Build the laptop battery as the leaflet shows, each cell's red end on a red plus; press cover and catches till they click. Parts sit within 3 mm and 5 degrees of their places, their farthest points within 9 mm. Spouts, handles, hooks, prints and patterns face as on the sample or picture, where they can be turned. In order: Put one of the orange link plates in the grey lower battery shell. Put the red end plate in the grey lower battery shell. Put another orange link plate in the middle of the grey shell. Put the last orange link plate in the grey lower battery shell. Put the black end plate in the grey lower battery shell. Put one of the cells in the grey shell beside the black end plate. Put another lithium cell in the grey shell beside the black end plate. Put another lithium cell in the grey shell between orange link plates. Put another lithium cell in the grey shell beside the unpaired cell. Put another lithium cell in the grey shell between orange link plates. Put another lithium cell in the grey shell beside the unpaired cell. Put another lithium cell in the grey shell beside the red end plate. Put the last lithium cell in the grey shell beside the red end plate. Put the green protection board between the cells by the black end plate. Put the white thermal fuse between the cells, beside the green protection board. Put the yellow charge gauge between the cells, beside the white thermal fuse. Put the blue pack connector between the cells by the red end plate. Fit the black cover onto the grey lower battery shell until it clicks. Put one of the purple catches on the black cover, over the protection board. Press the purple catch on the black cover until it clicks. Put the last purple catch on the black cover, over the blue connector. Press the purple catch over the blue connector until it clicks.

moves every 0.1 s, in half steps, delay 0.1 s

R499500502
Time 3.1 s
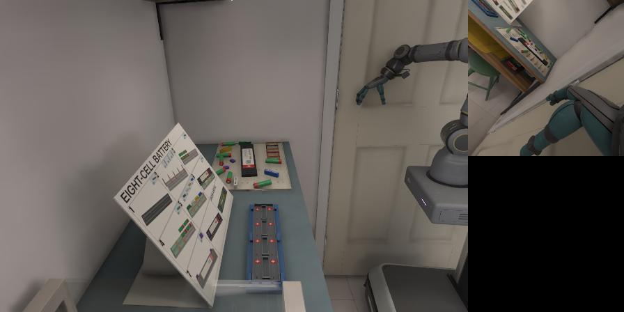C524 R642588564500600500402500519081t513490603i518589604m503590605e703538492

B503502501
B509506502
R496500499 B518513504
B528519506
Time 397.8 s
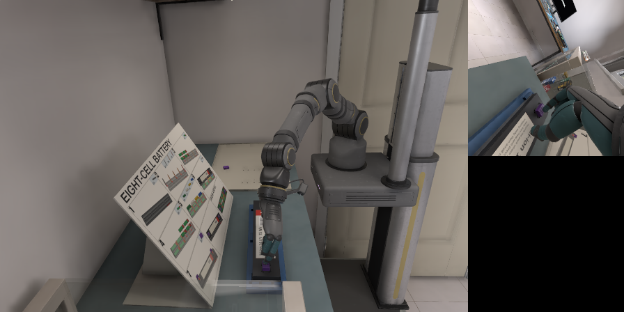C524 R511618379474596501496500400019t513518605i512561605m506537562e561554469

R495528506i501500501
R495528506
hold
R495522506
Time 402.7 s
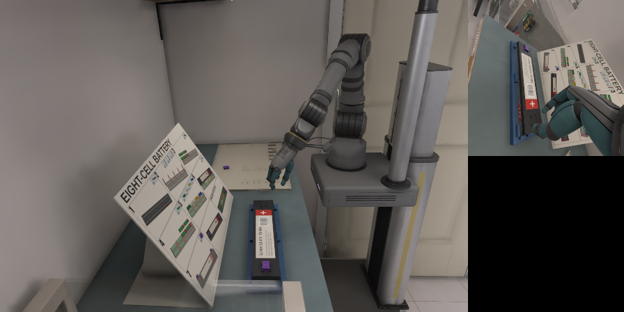C524 R525607435491598515417500445014t513521605i513558605m505537563e593526499

R520498583497548498500
R520498583496548499500
R519500584496550499500
R516500585496550499500e515500546
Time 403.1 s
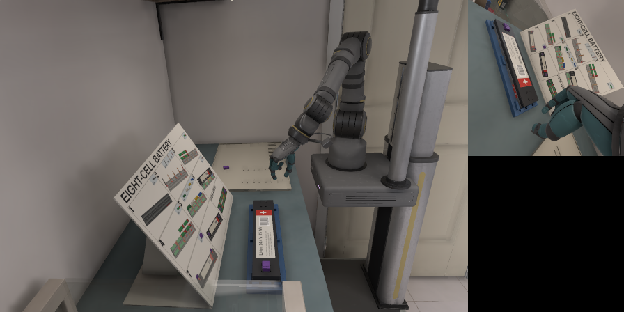C524 R529607448496599514405500470014t513521605i513558605m505537563e597525507

R510500586496550499500
R503500585496548499500
R495500586496548499500
R486498585496548499500
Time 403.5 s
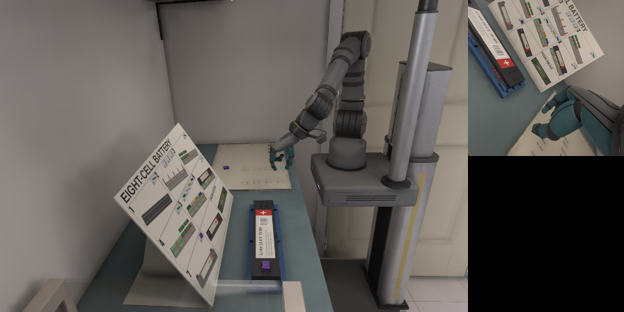C524 R531607460499599512400500494014t513521605i513558605m505537563e600525515

R476500582497548500500
R466498577497548500500
R459500574497548500500
R450500570496548502500
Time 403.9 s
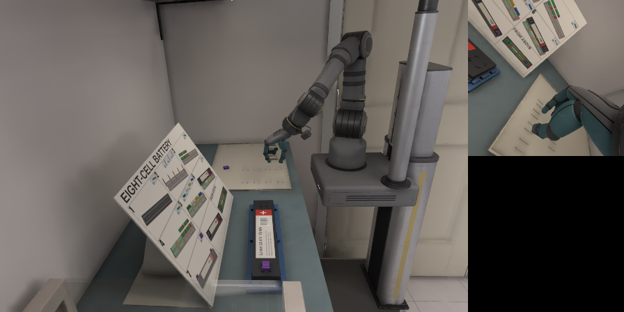C524 R527607475503600509403500525014t513521605i513558605m505537563e601525518

R444500568496550502500
R440500562496550502500
R437500560498548503500
R435500559498548503500
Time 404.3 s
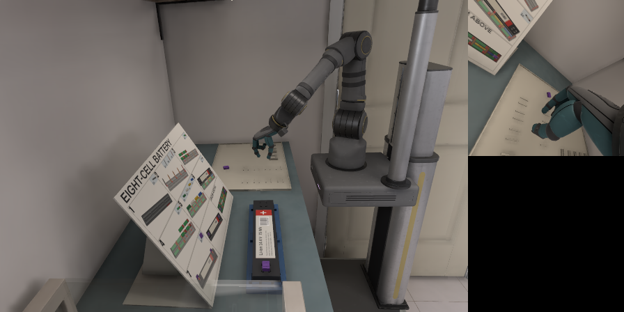C524 R518607486504600506414501551014t513521605i513558605m505537563e599525513

R437500557498548503500
R435498559498548503500
R437498557498548503500
R437500557496548505500
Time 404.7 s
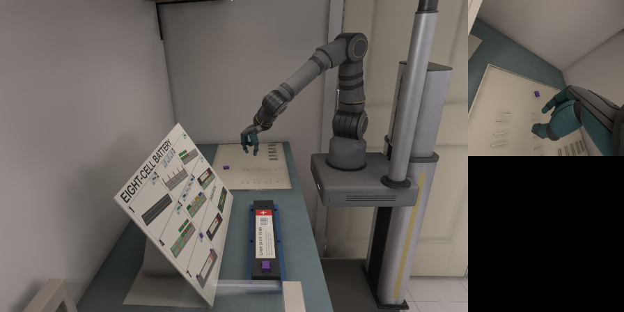C524 R508607495504600503431501573014t513521605i513558605m505537563e592525505

R437500557498548506500
R435504559499548504500
R434506560499548504500
R432518564499544504500
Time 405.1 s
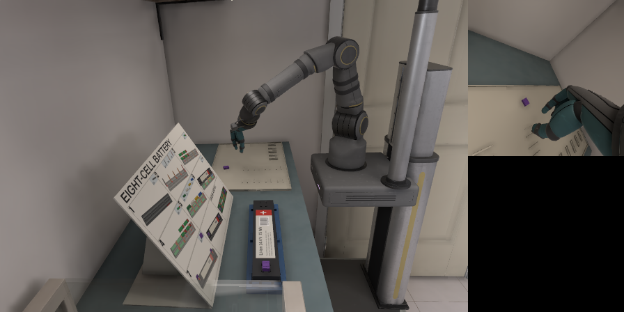C524 R497607504502600501454500589014t513521605i513558605m505537563e582528498

R430530562499538504500e422544461
R443546552499528504500
R462556537500518503500
R480556520
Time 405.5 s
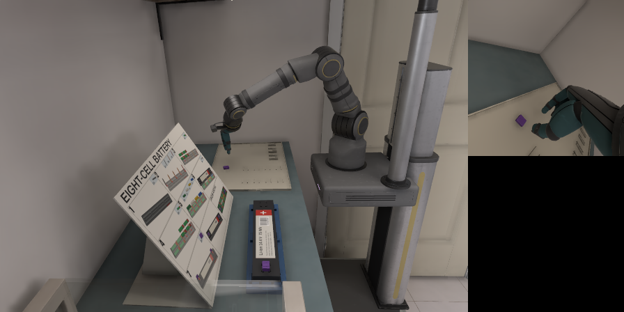C524 R486612514501600500473500596014t513521605i513558605m505537563e570534491

R491550508
R498536503
R500526500
R502516501
